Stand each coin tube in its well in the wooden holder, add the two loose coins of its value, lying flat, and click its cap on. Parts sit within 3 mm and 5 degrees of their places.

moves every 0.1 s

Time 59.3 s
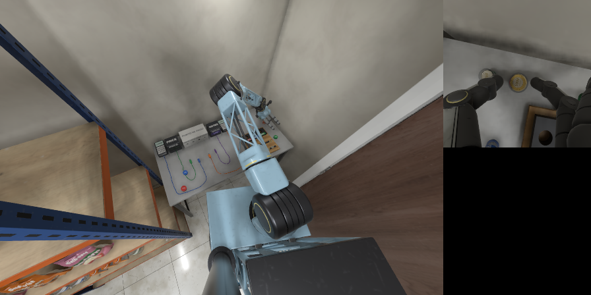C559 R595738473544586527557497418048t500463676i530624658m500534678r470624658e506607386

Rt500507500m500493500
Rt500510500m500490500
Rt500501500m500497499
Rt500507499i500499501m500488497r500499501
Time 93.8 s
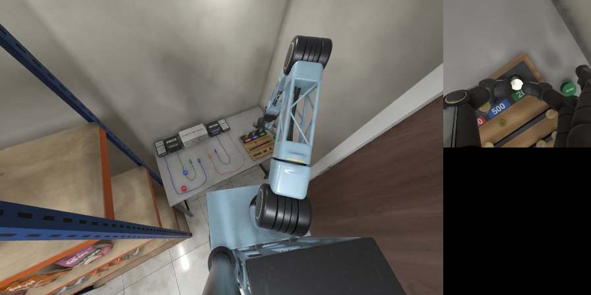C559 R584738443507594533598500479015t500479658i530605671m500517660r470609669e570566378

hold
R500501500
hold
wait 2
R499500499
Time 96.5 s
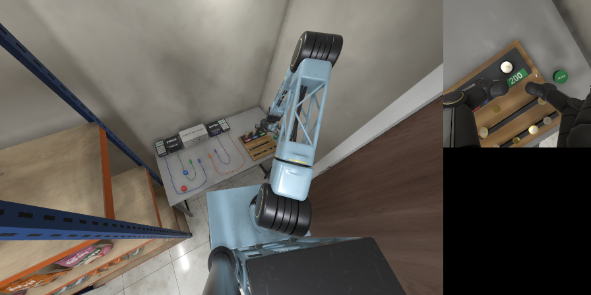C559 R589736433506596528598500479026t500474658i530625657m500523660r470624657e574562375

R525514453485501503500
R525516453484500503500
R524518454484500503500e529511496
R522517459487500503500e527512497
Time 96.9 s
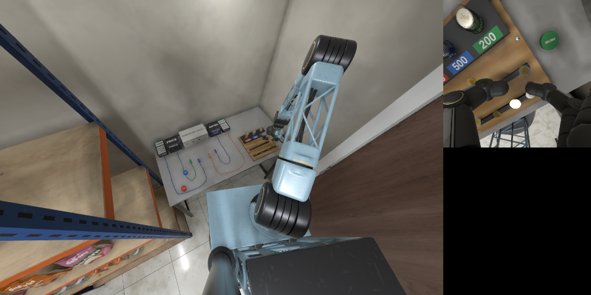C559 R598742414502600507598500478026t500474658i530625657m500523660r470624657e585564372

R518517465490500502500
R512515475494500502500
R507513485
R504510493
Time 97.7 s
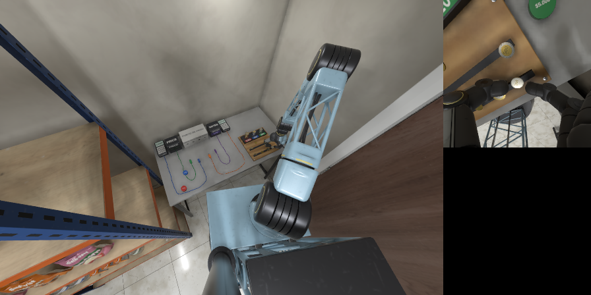C559 R603749405499600500598501479026t500474658i530625657m500523660r470624657e592570372

R501502500t500502500m500498500
R501505500t500505500m500495500
hold
Rm500495500
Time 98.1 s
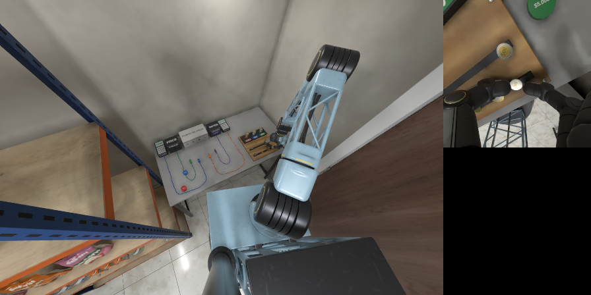C559 R603750405500600500598500479018t500478658i530625657m500519660r470624657e593571373

Rt500503500m500496500
Rt500503500m500496500
Rt500499500m500499500
Rt500500499i500498502m500498499r500498501
R500499500i500493506m500496498r500493506
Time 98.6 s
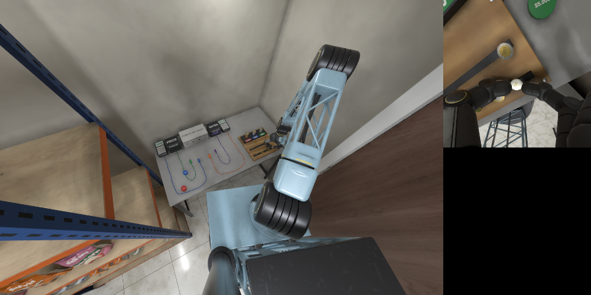C559 R603750405500600500598500479015t500479658i530625657m500517660r470624658e593571373

R500496501t500502499i500493506r500493506
R498490505i500493506r500492506
R495484511501500499500i500492506r500492506
R488481523505500499500i500493505r500492506
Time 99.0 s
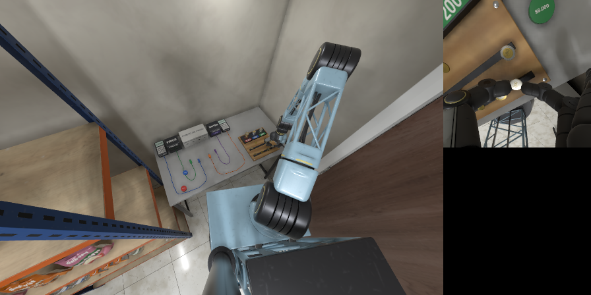C559 R602747407500600501598500479015t500479658i530617664m500516659r470615665e591568372

R482481533509500498500r500492505
R478483541512500497500i500495503r500494504
R476484546514500496500i500495503
R475486546515500497500i500495503r500498501
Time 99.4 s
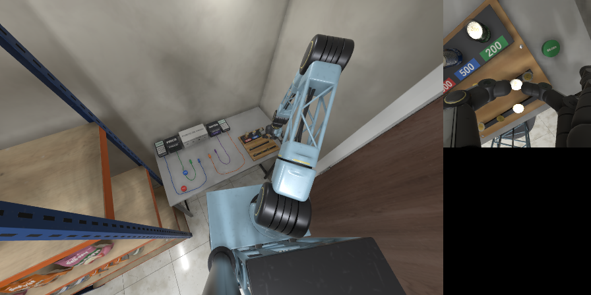C559 R594740423504599515598500479015t500479658i530609668m500516659r470607670e581563373

R477488544515500497500
R480492539512500497500
R482496534509500498500
R487502525
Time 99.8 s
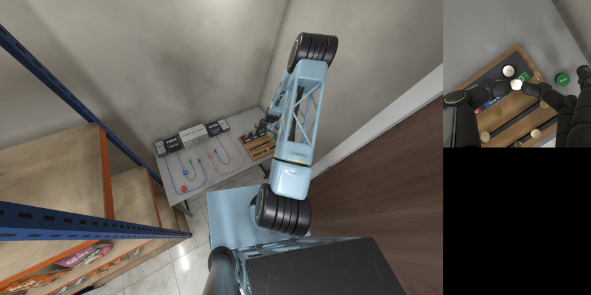C559 R586736438507595530598500479015t500479658i530607670m500516659r470606671e571563376

R493507515503500500500i500498501
R497509507
R498508502
hold
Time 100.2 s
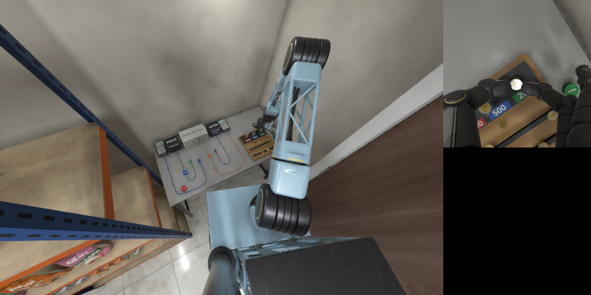C559 R584739443507594534598500479015t500479658i530605671m500516659r470606671e570567378

hold
hold
hold
Rt500501500m500498500
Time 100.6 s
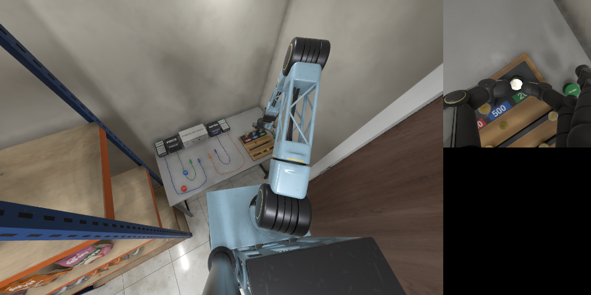C559 R584739443507594534598500479015t500479658i530605671m500516659r470606671e570567378

R500499500t500499500m500499500
Rm500501500
R500498500
Rt500498500i500504498m500504500r500503498
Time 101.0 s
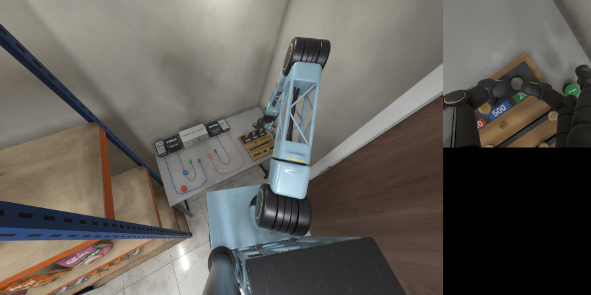C559 R584739443507594534598500479016t500478658i530605671m500517660r470606671e570567378

Rt500496500i500511493m500506500r500511493
Rt500497500i500514490r500513491
Ri500513490r500513491
Ri500509493r500509493
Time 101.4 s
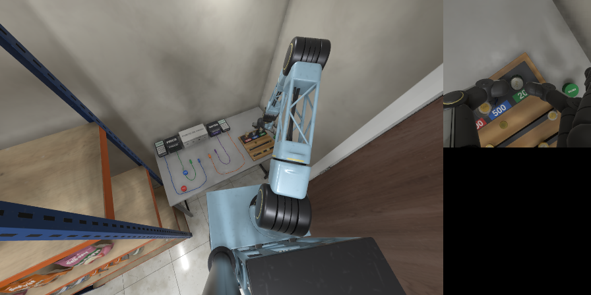C559 R584739443507594534598500479024t500475658i530618662m500522660r470618662e570566378

R500499500t500498500i500506495m500503500r500506495
R500498500t500497500m500503500
R501494497i500502498r500504497
R501488493
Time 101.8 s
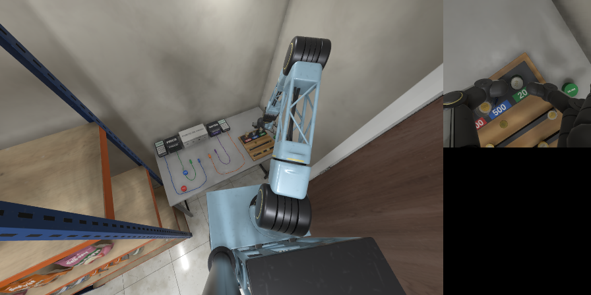C559 R584738443507594534598500479029t500473657i530624657m500525660r470622660e570566378

R504487484498500500500r500503497
R506493471495499501500
R510501460491499502500
R511507454488499502500
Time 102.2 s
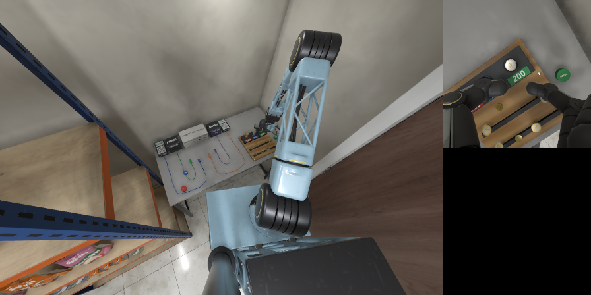C559 R586735433506596528598500480030t500472657i530624657m500525660r470625657e574560374

R511511451486498503500
R510513452486498503500
R512514453486498503500e520505497
R510514457488499502500e517508499
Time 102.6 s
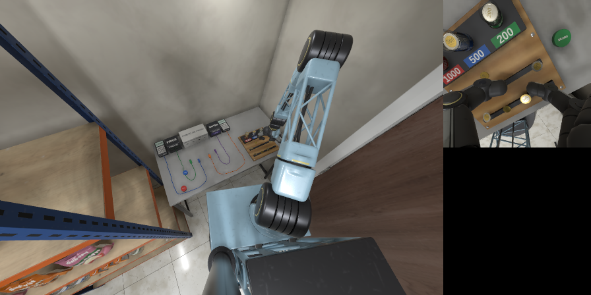C559 R590740413502599510598500482030t500472658i530624657m500525660r470625657e580561372

R508515464490499501500e514510501
R506517472494499501500e509512503
R505517482496499501500e507513505
R502515490e504512505
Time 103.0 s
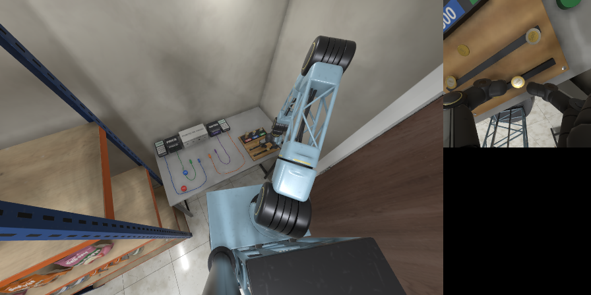C559 R593745401500600501599500483030t500472658i530624657m500525660r470625657e585565373

R501509497
hold
hold
hold
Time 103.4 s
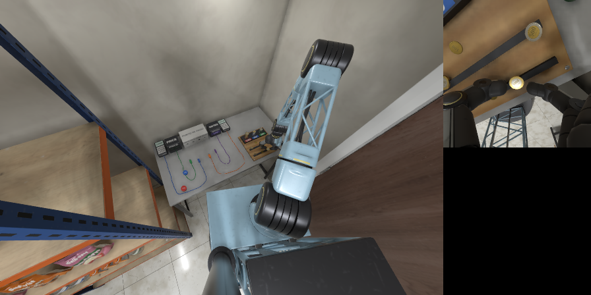C559 R593748400500600500599500483030t500472658i530624657m500525660r470625657e586567374

R500504500t500504500m500497500
R500506500t500505500m500495500
R500505500t500505500
Rt500504500m500495500
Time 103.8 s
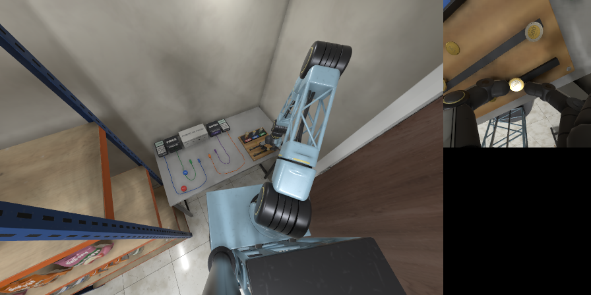C559 R593750400500600500599500483021t500476657i530624657m500521659r470625657e586569374

Rm500496501
Rt500503500m500496500
R500501500t500499500i500500501m500499500r500499501
R500501500t500500499i500496504m500497499r500494505
R500499500i500493506m500497498r500493506
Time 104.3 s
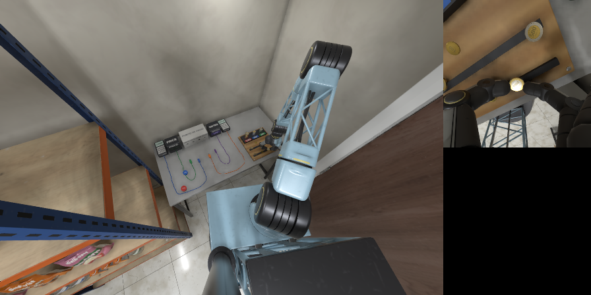C559 R594750400500600500599500483019t500477658i530625657m500519660r470624657e586569375

R499496500t500502499i500493506m500496499r500492506
R497489502i500492506r500492506
R493482504501500500500i500492506r500492506
R484477511503500499500t500503499i500492506r500492505
